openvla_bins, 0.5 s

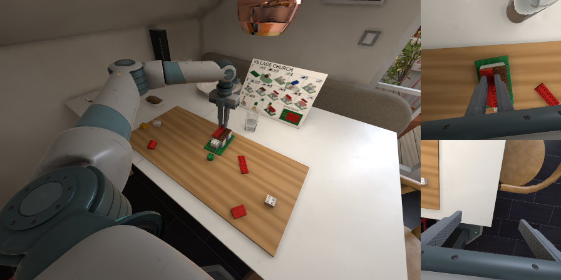R 471 170 176, 0 73 69, 78 43 -45, 128. L 62 -75 784, 2 73 68, 84 36 -41, 16. Base. Head 38 43. Camera 576, 0 -73 -69

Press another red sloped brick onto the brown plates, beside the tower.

128 128 128 128 128 128 255 131 140 73 128 179 177 43 128 128 128 128 128
